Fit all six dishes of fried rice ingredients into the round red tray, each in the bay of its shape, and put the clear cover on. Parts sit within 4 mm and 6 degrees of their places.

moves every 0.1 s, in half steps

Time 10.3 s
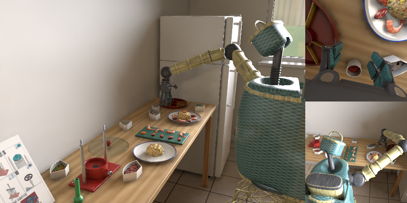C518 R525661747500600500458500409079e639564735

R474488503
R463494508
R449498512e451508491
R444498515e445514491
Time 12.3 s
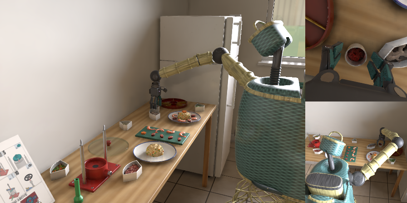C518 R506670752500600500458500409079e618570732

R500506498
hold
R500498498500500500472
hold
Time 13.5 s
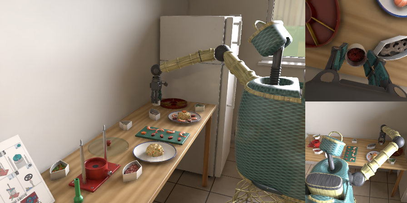C518 R508656753500600500458500409055e622566731

R530454529e534490505
R541478541e541500512
R551492551e546508517
R559498560
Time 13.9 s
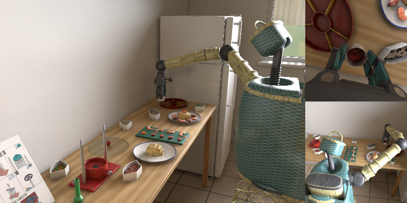C518 R518652763500600500458500409055e631566734

R564500563
R566500564
R566498564e553518518
R561502561e550522516
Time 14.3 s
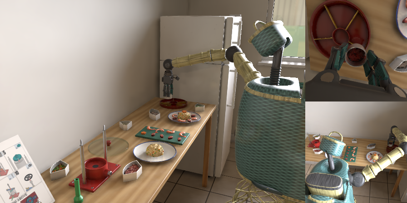C518 R532652778500600500458500409055e643568738

R556508556e542520514
R546522546
R538534535
R527534523
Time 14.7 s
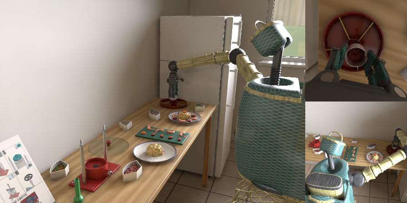C518 R541657787500600500458500409055e650573740

R515524513
R507514505
R502508498
R499502496
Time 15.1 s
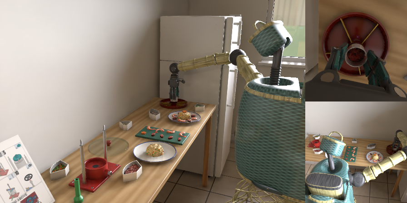C518 R543661789500600500458500409055e651575741

R497500496
R498498498
hold
hold
hold
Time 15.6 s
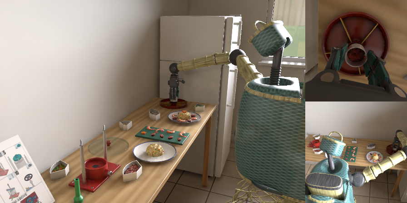C518 R543661789500600500458500409055e651575741

R498504500
R495510503
R496510503
R498504500
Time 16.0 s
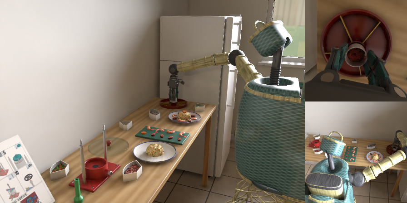C518 R542664790500600500458500409055e649575741

hold
hold
R500500500
R500504500
R500510500
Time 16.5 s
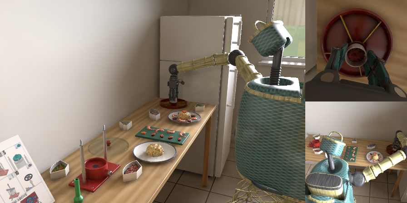C518 R542664790500600500458500409055e649576741

R500514498
R500516498
R500518498e499512504
R498518500
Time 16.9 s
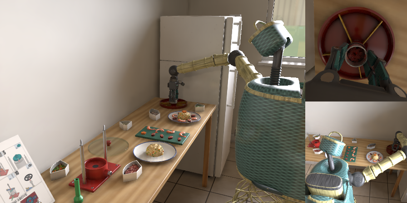C518 R543667789500600500458500409056e649577742

R498516502
hold
hold
R498498502
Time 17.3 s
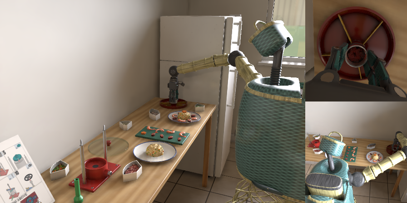C518 R543667789500600500458500409055e649577742

R498486502
R498478500
R500476498
R502486498
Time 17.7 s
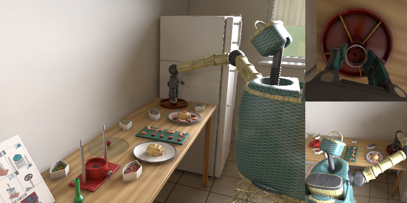C518 R542664790500600500458500409055e649576741

R502494500
hold
hold
hold
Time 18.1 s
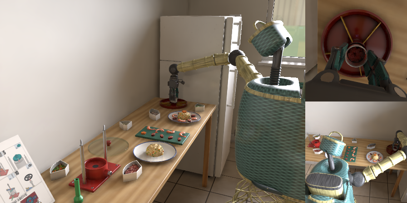C518 R543664790500600500458500409055e650576741

hold
R498498498
R498492498500500498500
R497482496497500496500
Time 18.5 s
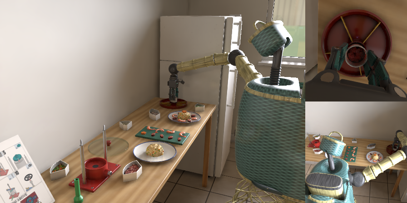C518 R542663790501600500458500409055e649575741

R497480496494500491500
R498488498493500485500
R496496499493500485500
R498498498496500489500
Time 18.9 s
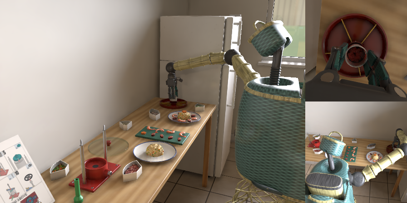C518 R542661790510599494458499409055e642574740

R500498498
R500502498500500498500
R500502500
Re503508504
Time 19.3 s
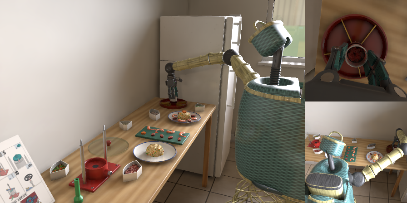C518 R542661790512599494458499409055e639574739

hold
hold
hold
R502506498
